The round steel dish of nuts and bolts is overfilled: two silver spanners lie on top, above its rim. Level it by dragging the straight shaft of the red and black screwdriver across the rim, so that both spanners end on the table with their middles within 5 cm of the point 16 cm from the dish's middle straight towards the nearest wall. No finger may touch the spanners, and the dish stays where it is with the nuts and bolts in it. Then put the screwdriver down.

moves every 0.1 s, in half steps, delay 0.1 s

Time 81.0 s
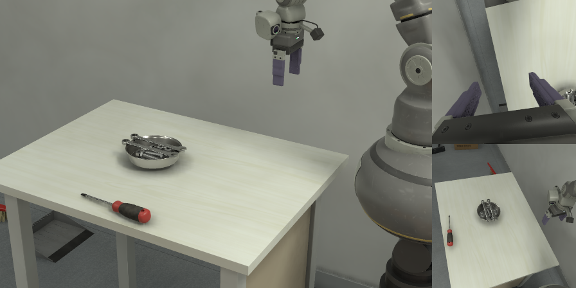C525 R544668706500600500451500413094e582550659

hold
R489504488
R473510469500500500497
R451516443500502500500
R432522425500502500497
R421526413500504500500
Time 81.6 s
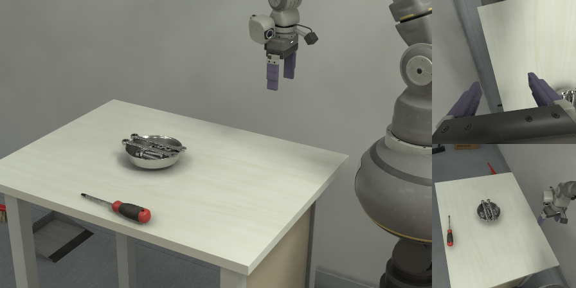C525 R539670700500600500450500413089e580550657

R418528408
R418528408
R418526408500502502496
R418526410
R418526410500504500500
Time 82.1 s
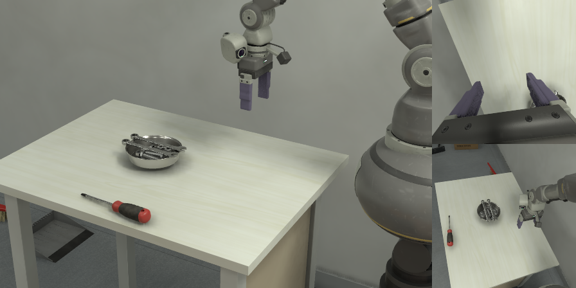C525 R518677678500600500448500414085e566555648

R418528410
R416528408500504500496
R418528408
R418528408498502502500
R418528410498502502500
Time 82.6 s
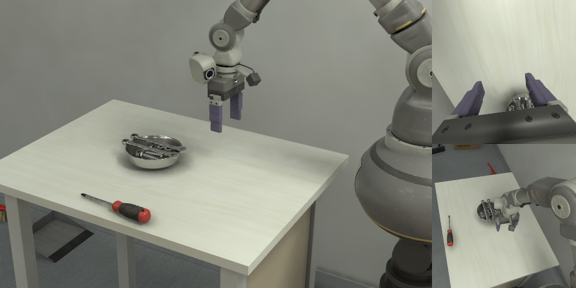C525 R500683657501600500446501416081e553562639

R418528410500504502496
R418526410
R418526408500502502500
R416528410498502502500
R416528410498504502497
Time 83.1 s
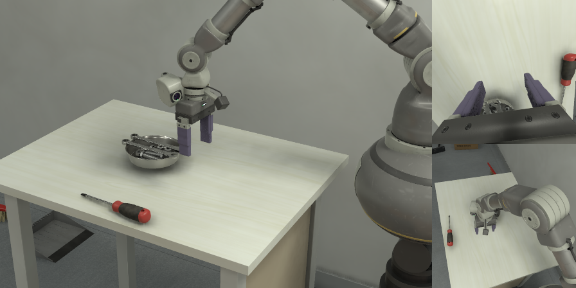C525 R483689639501600500444501417077e544570630

R418528410
R418526410500502502500
R418528410500502502500
R416528410500502502496
R422526415
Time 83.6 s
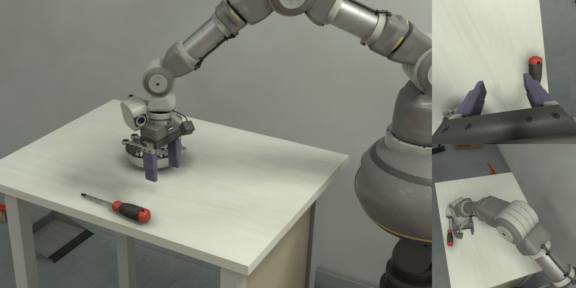C525 R465695618501600500442501418069e534586619

R430522425498502502500
R451516447
R474508473
R492502492
hold
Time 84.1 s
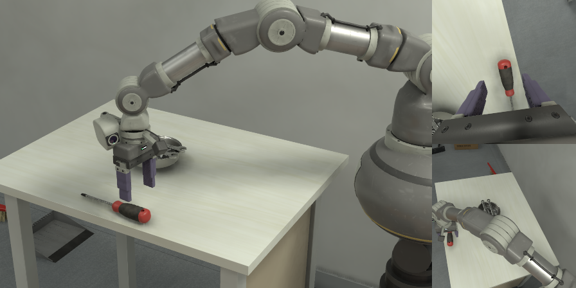C525 R453699605501600500441500419070e528602611

hold
hold
hold
R498520500
R496540499
R496564499
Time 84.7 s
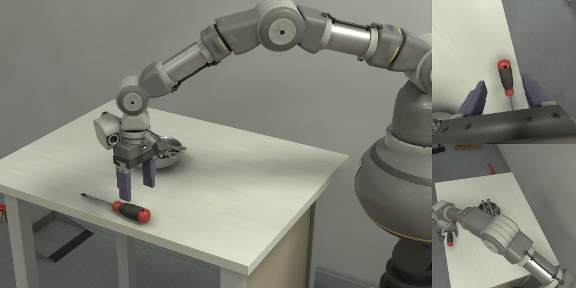C525 R453700605500600500441500419070e528603611

R493568497
R496564499
R496550499
R498528500
hold
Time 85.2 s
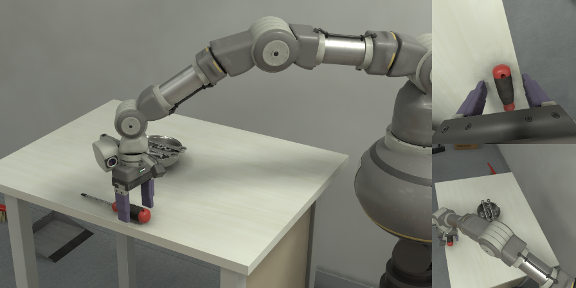C525 R452715605500600500441500419070e526615611

R500502500
R502500500500500500492
hold
hold
hold
R500500500500500500492
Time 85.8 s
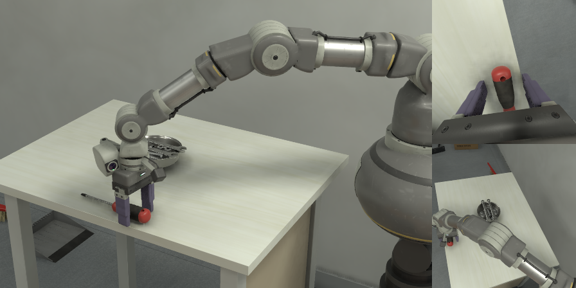C525 R452715605500600500441500419067e525615611

R500500500500500500492
R500500500500500500492
R500498500500500500492
R500498500500500500492
R500498500500500500492
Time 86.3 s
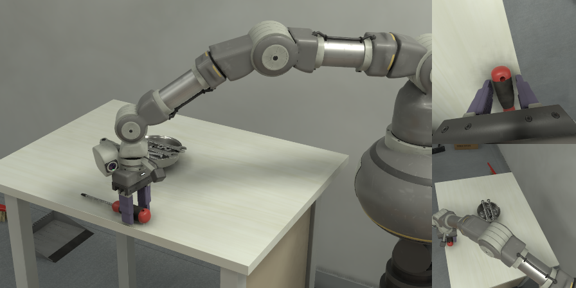C525 R452715605500600500441500419046e525616611

R500500500500500500492
R502500500500500500492
R502500500500500500492
hold
hold
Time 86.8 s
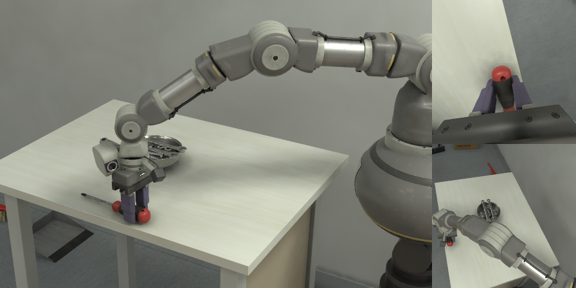C525 R452715605500600500441500419033e525615611

R500500500500500500492
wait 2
R506474507
R512448516500498500500
R526420535
R540416553500496500500
R558438575502494500500
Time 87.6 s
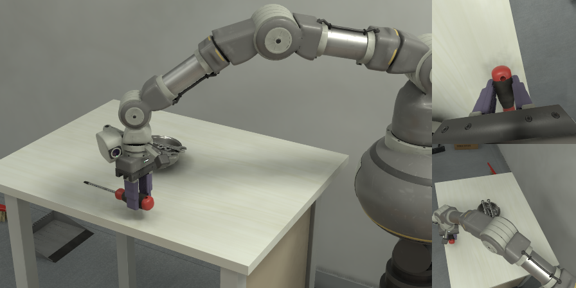C525 R455704610499600500442499418033e528602614

R569466591502492500500
R576492602502492498500
R579500605500492498500
R579502605500492498500
R578504602500492500500
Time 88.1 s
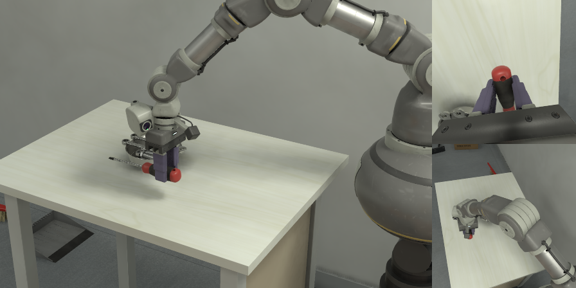C525 R470701629499600500447499415033e533587623

R567514588
R555528572502496498500
R532536544
R515538519
R503524503
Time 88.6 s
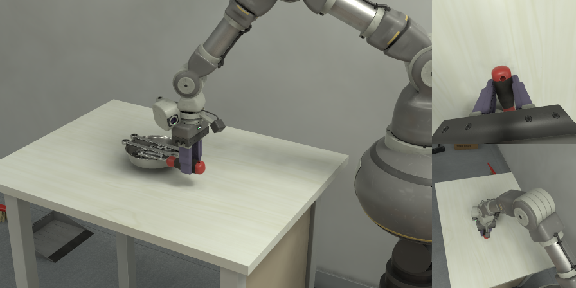C525 R482706646500600500450500413033e537583635

R502512500
hold
hold
hold
R510500518
R521500538
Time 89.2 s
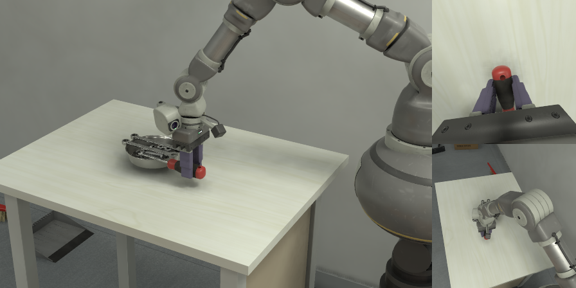C525 R482708646500600500451500413033e536584635

R534500562
R544500576
R554500588
R562500597
R572498603
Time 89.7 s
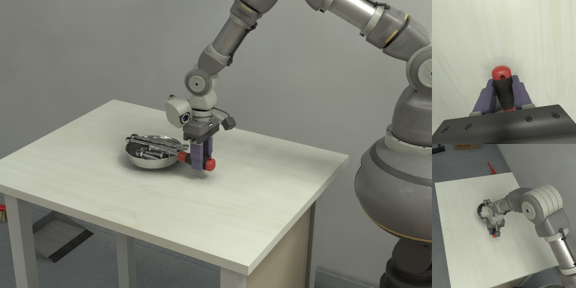C525 R491708661500600500451500413033e540581647

R573498598
R552498568
R526498533500500500500
hold
hold
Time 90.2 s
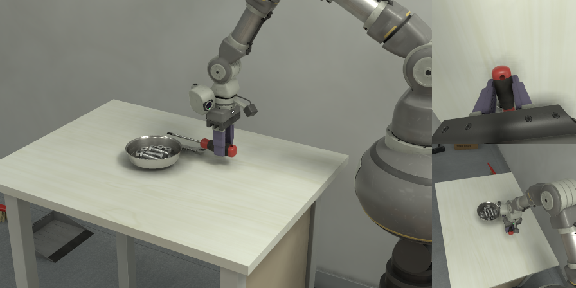C525 R502708677500600500450500413033e545579656

hold
R494498499494500491500
R489498496489500480500
R483496489484500473500
R484498481484500473500
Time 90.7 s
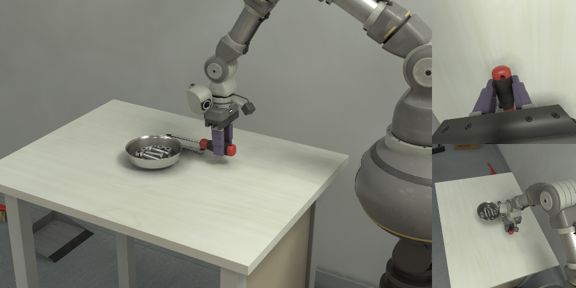C525 R501708676505600497451500413033e544581657

R485504481487500478500
R492514492493500485500
R508516517496500493500
R524508542
R537502564
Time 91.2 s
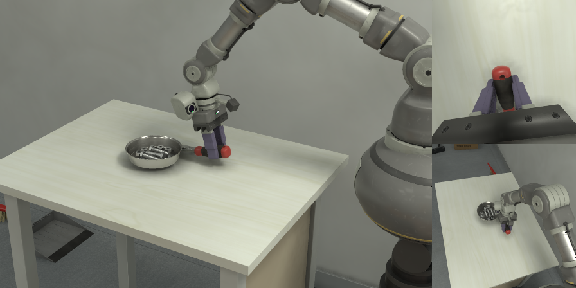C525 R500710675521597489451500413033e540590659

R540498569
R533488554
R523480538
R517480529
R517490531
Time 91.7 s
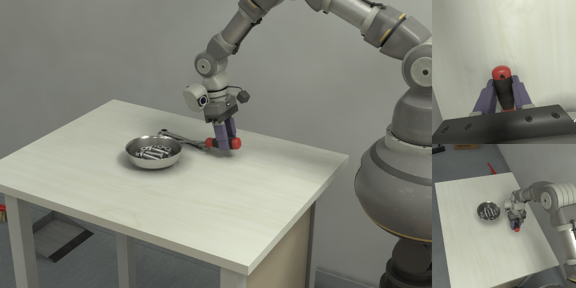C525 R506708687521597488451500413032e543589665

R516496525
hold
hold
hold
hold
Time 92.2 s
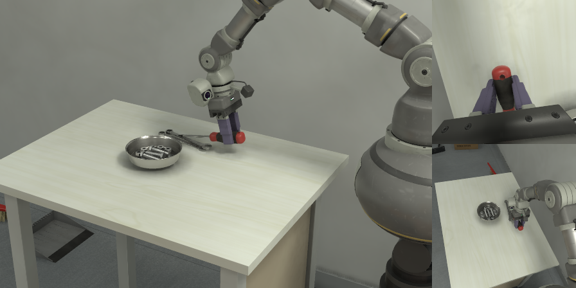C525 R509707691521597488451500413032e545588667

R506490482503500503500
R515480464506500509500
R537480447507500513500
R558488440507500513500
R581500439505500511500
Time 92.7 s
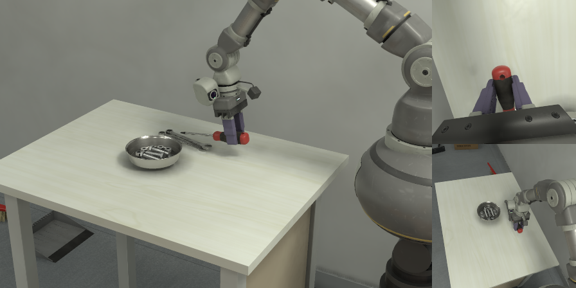C525 R512705685516598492451500413032e547582664

R589508439504500509500
R593512440504500507500
R590518445503500505500
R572526455503500503500
R553536470
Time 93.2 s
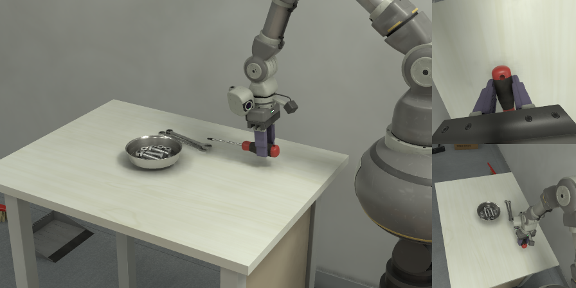C525 R532707672508600495451500413032e553570659

R529540483
R516536490500500500500
R507522496
hold
R500502500
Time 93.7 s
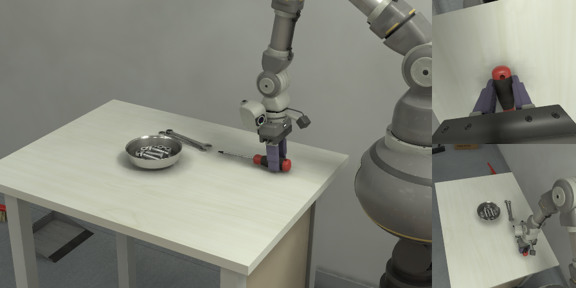C525 R538715668508600496451500413032e551574660

hold
hold
R500498500500500500537
hold
hold
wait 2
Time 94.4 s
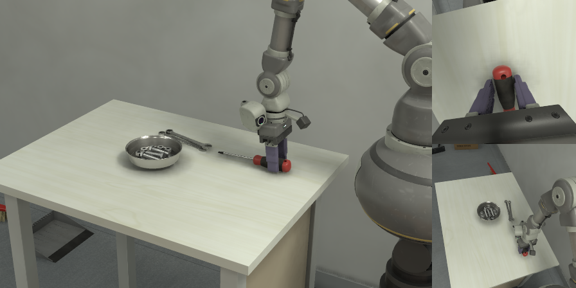C525 R538715668508600496451500413051e551574660

hold
R500500500
hold
R500486500
R500462500
R500430500
R502402500
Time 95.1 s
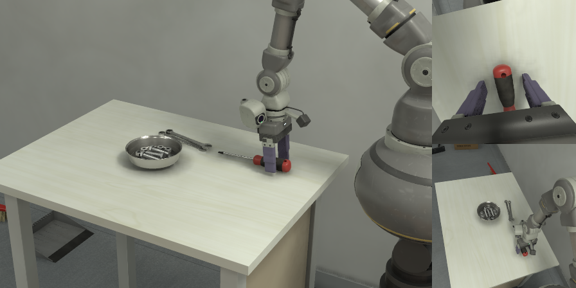C525 R537713668508600496451500413069e552572660

R500394500
R500398500
R502426500
R502458500
hold
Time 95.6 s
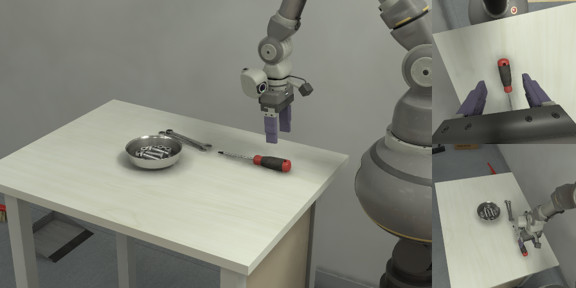C525 R538691668507600496451500413069e566556652

hold
hold
hold
hold
hold
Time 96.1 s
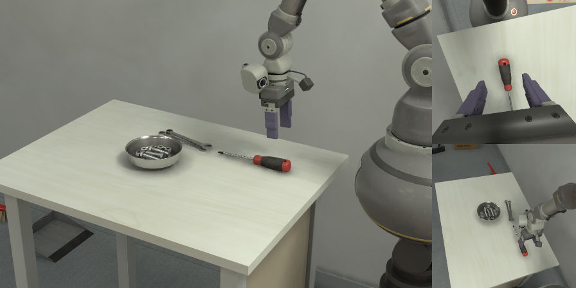C525 R538690668508600496451500413069e566556652

R500500500
hold
hold
hold
hold
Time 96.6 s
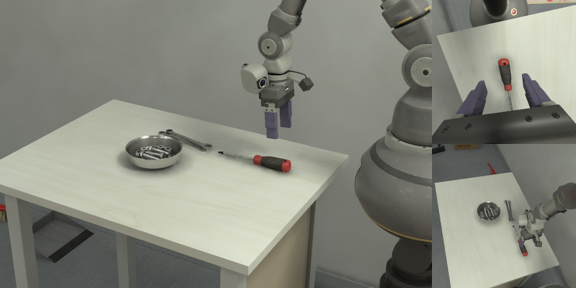C525 R538690668508600496451500413069e566556652

done
